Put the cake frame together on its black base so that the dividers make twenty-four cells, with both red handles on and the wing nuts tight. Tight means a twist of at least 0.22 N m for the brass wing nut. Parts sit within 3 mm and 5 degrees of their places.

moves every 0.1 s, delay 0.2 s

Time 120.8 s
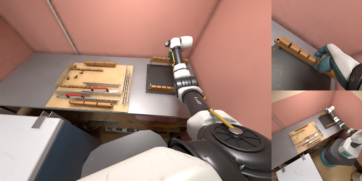C555 R572627422498600501508499600013t515532624i523560625m506560626r490543556l478541551e557590319 E481553

R497498500
R497498499
R498500498
R499501497
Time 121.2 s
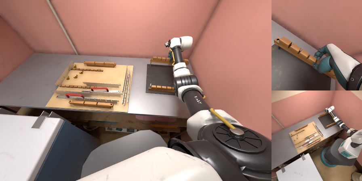C555 R572627423498600501508499600013t515532624i523560625m506560626r490543556l478541551e557589320 E481553

R500501497
hold
hold
hold
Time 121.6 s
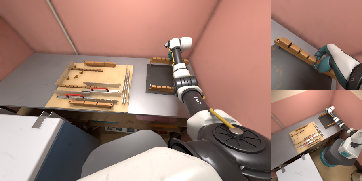C555 R571628422498600501508499600013t515532624i523560625m506560626r490543556l478541551e557590319 E481553

hold
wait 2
R499501499501500500500
R498505499502500500500
R497508498
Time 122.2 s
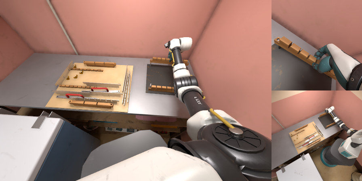C555 R572628422498600502508499600013t515532624i523560625m506560626r490543556l478541551e557590319 E481553

R497507497
R499507496
R500507496
R501508497
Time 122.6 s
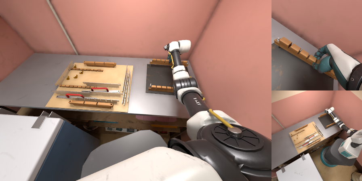C555 R571632422498600503508497600013t515532624i523560625m506560626r490543556l478541551e557592318 E481553

R502507499
R501507500
R499506500
R498506499
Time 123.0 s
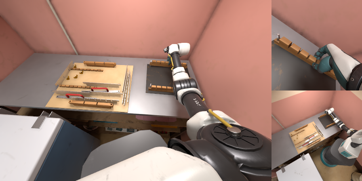C555 R572636422497600503508497600013t515532624i523560625m506560626r490543556l478541551e557593317 E481553

R498506497
R499503497
hold
hold
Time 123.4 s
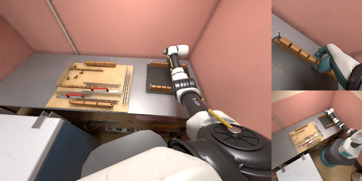C555 R571640422498600503508497600013t515532624i523560625m506560626r490543556l478541551e556592318 E481553

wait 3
R499499498t501509497i500495498m500496498
Rt499500500i500499500m500499500
Rt500498500i500502500m500502500
Rt500496500i499504500m500504500
Rt500496500i500505500m500505500
Ri500505500m500505500r500500501
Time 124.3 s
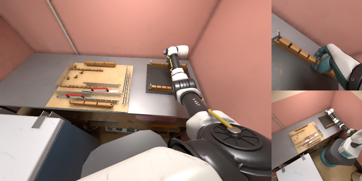C555 R571640422498600503508497600017t515530624i524561626m506561626r490543556l478541551e556593318 E481553

Rt500499500r500499502l500499504
Ri500501500r500498506l500499503
R500494499r500499504l501498506
R500489499r500497504l501499504
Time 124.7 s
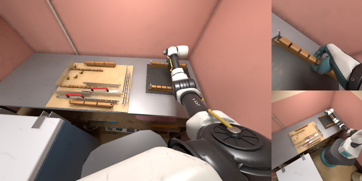C555 R571640422498600503508497600025t515527624i523567626m506567626r490542558l478541553e556593317 E481553

R500481498r500498503l501499504
R499475498r500499503
R499468498
R499462499r500501502l500500501
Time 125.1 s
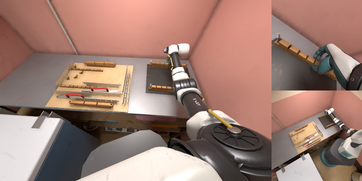C555 R572636422498600503508497600025t515527624i523567626m506567626r490539563l479539558e556593318 E481553

R499467498
R499481498
hold
hold
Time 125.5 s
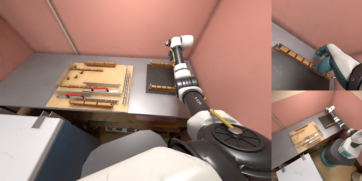C555 R571623422498600503508497600025t515527624i523567626m506567626r490540565l478539560e558590319 E481553

hold
hold
B499500500
B493504497
B483512491
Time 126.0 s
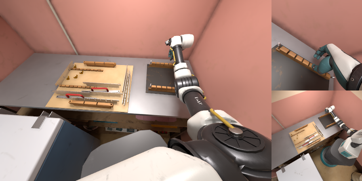C555 R571623422498600503508497600025t515527624i523567626m506567626r490540566l478539560e558590319 E481553

B470520485
B460527481
B453532478
B451534476
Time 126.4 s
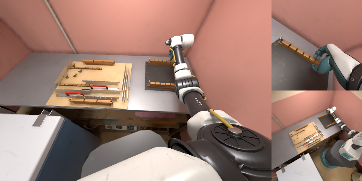C555 R571624420498600502508498600025t515527624i523567626m506567626r490540566l478539560e558591318 E481553

B452533476
B457529479
B465523483
B477516488
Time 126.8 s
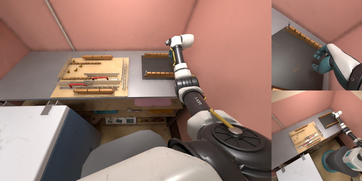C554 R571622423498600503508497600025t515527624i523567626m506567626r490540566l478539560e558591323 E481553

B489508494
hold
hold
hold
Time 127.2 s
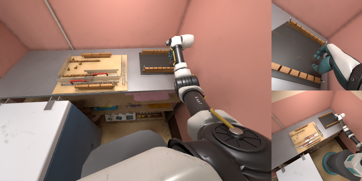C554 R572622423497600504508497600025t515527624i523567626m506567626r490540566l478539560e558590321 E481553

hold
hold
hold
hold
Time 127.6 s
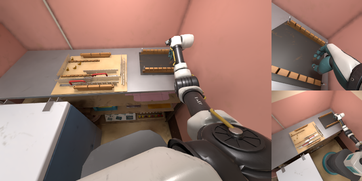C555 R571623422498600503508497600025t515527624i523567626m506567626r490540566l478539560e558590318 E481553

hold
R489499484499498499500t500496501i500504500m500504500
R478498469499495499500t500484501i500516500m500516500
R473498460499494499500t500473500i500527500m500527500
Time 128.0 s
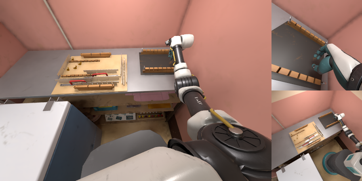C555 R571623422498600503508497600026t515527624i523567626m506567626r490540566l478539560e558590319 E481553

R473497460499494499500t500468499i500530500m500533500
R472499461498494499500t500476498i500520499m500523499
R473500464498494499500i500511498
R482499476
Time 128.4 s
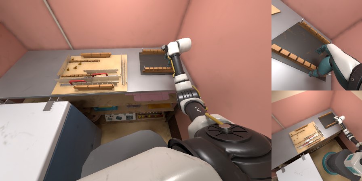C555 R561623407500600502500498600090t515495625i524600626m506600626r490540566l478539560e563603308 E481553

Rm500501500
R499498498
hold
hold
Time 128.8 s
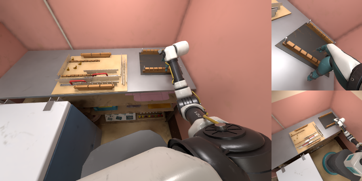C555 R555623399500600500496500600096t515488623i524605625m507606625r490540566l478539560e564609302 E481553

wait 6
R499499499
hold
hold
hold
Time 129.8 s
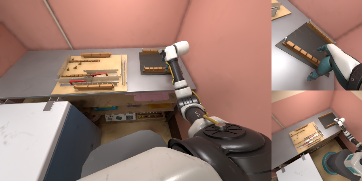C555 R555623399500600500496500600096t515488623i524605625m507606625r490540566l478539560e564608302 E481553

R500509498
R500521498
R500527498
R500525498
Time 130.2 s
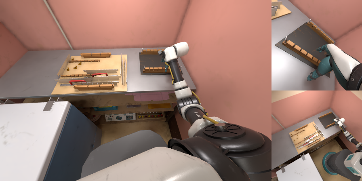C555 R555626399500600500495500600096t515488623i524605625m507606625r490540566l478539560e564609302 E481553

R500522498
R499519498
R499517499
R499516498
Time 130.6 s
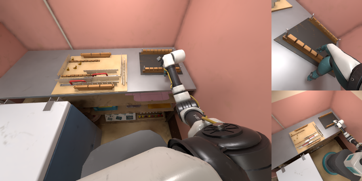C555 R556637399500600500495500600096t515488623i524605625m507606625r490540566l478539560e563612298 E481553

R500510495
R500504493
R500500491
R500500489
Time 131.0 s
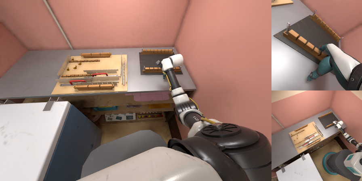C555 R556643398500600500495500600096t515488623i524607624m507606625r490540566l478539560e563614296 E481553

R500500488
R500500487i500493503
R500499486i500489504
R500499485i500486506
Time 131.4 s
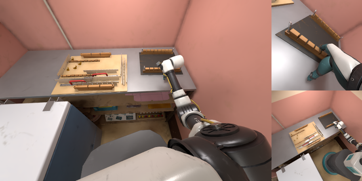C555 R556643395500600501496499600096t515488623i524615621m507607625r490540566l478539560e565615293 E481553

R500500484i500482507
R500501483i500479508m500493501
R500502482i499475510m499490502
R500502480i499470511m499487502
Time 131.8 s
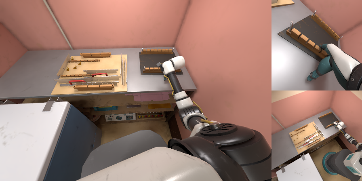C555 R556642392500600501496499600096t515488623i524620617m507614624r490540566l478539560e567615290 E481553

R500505479498499500500i499467512m500484503
R501505479i499462513m500481503
R501505478i499461512m500479503
R501506479m500480502
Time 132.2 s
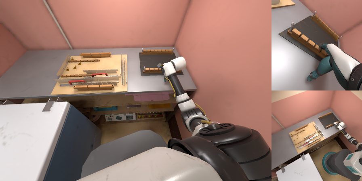C555 R556641389499600502496498600096t515488623i524620618m506616623r490540566l478539560e570616287 E481553

R501508480i499467509m500482502
R501509480i499469508
R501509480
R501509479i499470507
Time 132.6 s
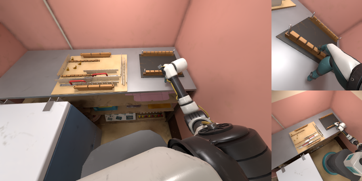C555 R556640386499600503496497600096t515488623i524610623m506606625r490540566l478539560e573616284 E481553

R501509478
R501509478
R501509479
R500509479i499470506m500488501
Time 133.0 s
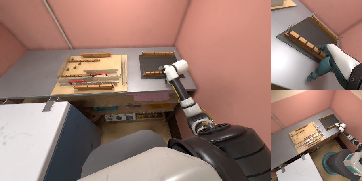C555 R556640382499600504496496600096t515488623i524609623m506606625r490540566l478539560e576616281 E481553

R501509479i499469506
R501509479
R501509478i499468507
R501509478i498467507
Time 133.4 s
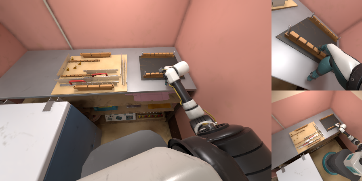C555 R556640379499600504496496600096t515488623i524610623m506606625r490540566l478539560e579616278 E481553

R501509478i498467506
R501509479i498467506m500489502
R501509479
R501508480
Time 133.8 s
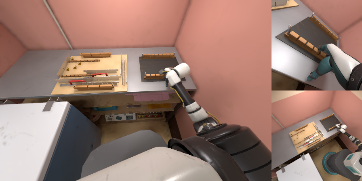C555 R556640375499600503496497600096t515488623i524608624m506606625r490540566l478539560e582616275 E481553

R501508479
R501508479i499468506
R501508479
R501509479i499468506m500489501
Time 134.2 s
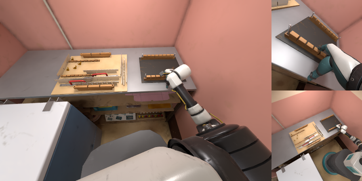C555 R557640372499600503496497600096t515488623i524608623m506606626r490540566l478539560e585615273 E481553

hold
Ri498468506
hold
hold
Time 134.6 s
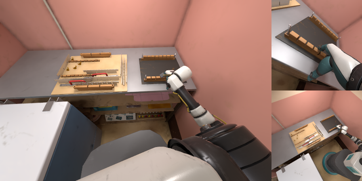C555 R557640370499600503496497600096t515488623i524608623m506606625r490540566l478539560e588614271 E481553

hold
R501508495i499470506
R500508500m500491501
R500507503i499473505
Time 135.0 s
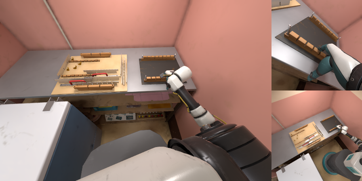C555 R557640370499600504495496600096t515488623i524606624m506604626r490540566l478539560e588614271 E481553

R500504504i499478503m500498500
R501495501i499484502m500505499
R501484498i499490501m500509499
R500473496i499495501m500508499
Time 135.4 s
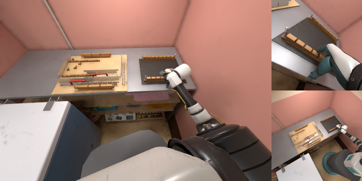C555 R557639374499600503495497600092t515488623i524591628m506597626r490540566l478539560e585615275 E481553

R499466495i499500500
R499465496i500506499
R499468499i501517496
R499480501i501518496
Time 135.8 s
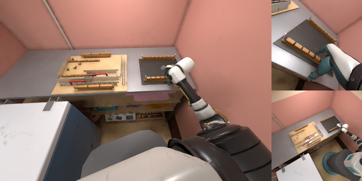C555 R557630373500600500495500600093t515488623i523586629m506606625r490540566l478539560e588611279 E481553

Ri501515496
R499498500
hold
hold
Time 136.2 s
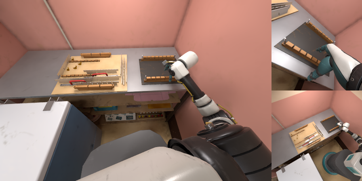C555 R557623373500600500495500600096t515488623i524603625m506606625r490540566l478539560e590607282 E481553

B502500503
B507500512
B514499525
B522499538
B529499550
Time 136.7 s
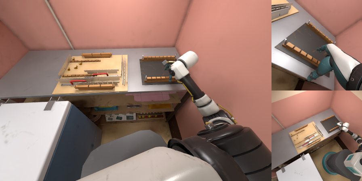C554 R557623373499600500495500600096t515488623i524604625m506606625r490540566l478539560e590607283 E481553

B535499559
B540499568
B543500573
B544500577
